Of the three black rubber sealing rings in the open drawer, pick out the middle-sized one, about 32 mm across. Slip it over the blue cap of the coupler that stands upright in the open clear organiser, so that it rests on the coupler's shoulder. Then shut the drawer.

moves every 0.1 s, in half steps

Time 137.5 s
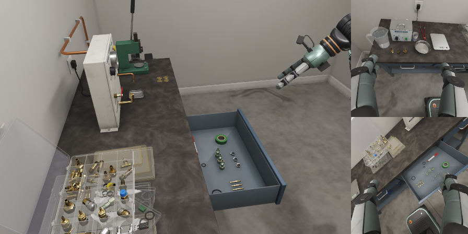C536 R586604434432573508543531585126t500425646i512574647m488574647e676611465 L590601179424565498494496600126t500575645i512426647m488426647e690618197

R502498502 L502498502
hold
hold
R500500500
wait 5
R500500502t500501500i500499500m500499500
R487506505502494498500t500509500i500491500m500491500
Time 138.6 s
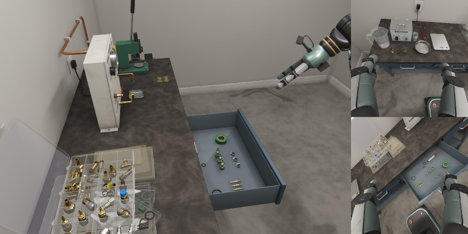C536 R585604434432573508543531585126t500426646i512573647m488573647e676611465 L590601179424565498494496600126t500575645i512426647m488426647e690617197

R470514511503488493500t500512500i500488500m500488500
R449526518502482489500t500511500i500489500m500489500
R431538522503476485500t500508499i500490499m500490499
R424552527504472483500t500506500i500489500m500489500
R423562532505470485500t500506500i500489500m500489500
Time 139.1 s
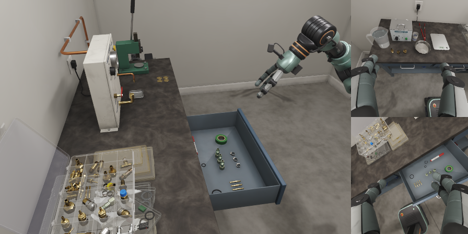C536 R569614439442581497528524593095t500442646i512554647m488554647e665612467 L590601179424565498494496600126t500575645i512426647m488426647e690617197

R428570535503470487500t500506500i500488500m500488500
R435576537501470487500t500507500i500489496m500489496
R441580538502472489500t500508500i500489491m500489491
R447584539502472491500t500509500i500487485m500487485
R455586539503472493500t500509496i500489488m500489488
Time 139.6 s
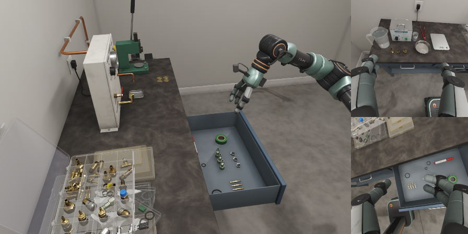C536 R553636449453587483504521598063t500453646i512533635m488533635e651620469 L590601179424565498494496600126t500575645i512426647m488426647e690618197

R462586541503474495500t500509493i500490493m500490493
R467590544502476498500t500509489i500497497m500497497
R471592545502476498500t500512487i500496499m500496499e476552501
R475594545500476500500t500510491e480544500
R479590546501476504500t500508495e481544498
